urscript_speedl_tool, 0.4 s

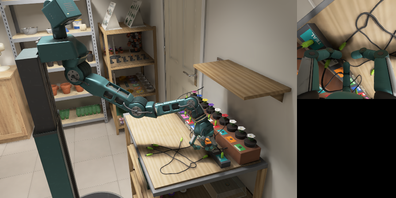R 230 746 975, 0 100 0, -73 0 68, 27, tips 0 -22 136, 19 11 136, -19 11 136. Base. Camera 808, -2 43 90, 100 5 0

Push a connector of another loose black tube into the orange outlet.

speedl(in_tool([0.032, -0.021, 0.091, -0.01, 0.00, 0.26]), a=5)
rq_move(208)
set_thumb([0.000, 0.000, 0.000])
set_index([0.000, 0.000, 0.000])
set_middle([0.000, 0.000, 0.000])
set_base([0.000, 0.000, 0.000])
